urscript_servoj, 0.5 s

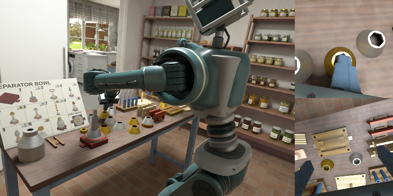R joints 98 73 -77 114 -79 108 -137, 381 -340 283, 0 0 -100, 0 100 0, 110. L joints 77 20 -97 75 -126 51 49, 624 40 58, 53 -20 -82, -35 -94 0, 0. Torso joints 350. Base. Camera -257 727 470, 61 -74 -28, -75 -65 10
servoj([1.7090, 1.2703, -1.3423, 1.9841, -1.3829, 1.8815, -2.3927]) # right
rq_move(0) # right
servoj([1.3357, 0.3440, -1.6849, 1.3119, -2.1980, 0.8814, 0.8576]) # left
rq_move(255) # left
set_torso([0.350])
set_base([0.000, 0.000, 0.0000])

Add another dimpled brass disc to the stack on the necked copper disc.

servoj([1.3070, 0.3190, -1.6905, 1.2577, -2.2206, 0.8447, 0.8516]) # left
rq_move(230) # left
